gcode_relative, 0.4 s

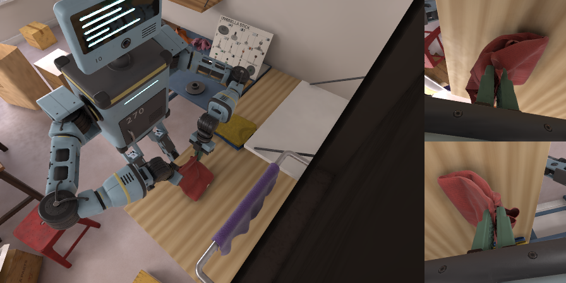R 353 -95 927, -11 36 -93, -99 -7 9, 7. L 354 40 912, -9 -36 -93, 100 1 -10, 6. Base. Camera 809 -341 1854, -40 43 -81, 77 64 -4

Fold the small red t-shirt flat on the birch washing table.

T1 G91 G1 X29.5 Y0.0 Z19.8 A0.0 B0.0 C0.0 S6.9
T2 G91 G1 X26.7 Y1.9 Z16.9 A-0.5 B0.0 C0.0 S0.0
